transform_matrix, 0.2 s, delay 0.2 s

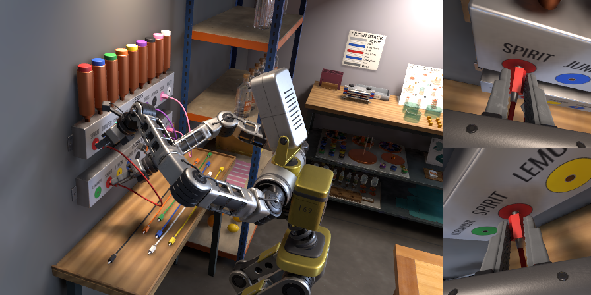R 591 214 192, 73 46 -52, 6 -79 -61, 17. L 589 291 384, 72 0 -69, 6 -100 6, 17. Base. Camera -161 1294 1038, 29 -84 -46, -92 -37 10
right matrix: 0.686 0.061 0.725 0.591 -0.413 -0.788 0.457 0.214 0.599 -0.613 -0.515 0.192; gripper: 0.017
left matrix: 0.687 0.057 0.724 0.589 0.085 -0.996 -0.002 0.291 0.722 0.063 -0.689 0.384; gripper: 0.017
base: 0.000 0.000 0.000

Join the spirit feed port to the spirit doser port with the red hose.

right matrix: 0.681 0.065 0.729 0.599 -0.397 -0.804 0.443 0.214 0.615 -0.591 -0.521 0.190; gripper: 0.000
left matrix: 0.662 0.053 0.748 0.605 0.250 -0.956 -0.154 0.295 0.707 0.289 -0.646 0.380; gripper: 0.000
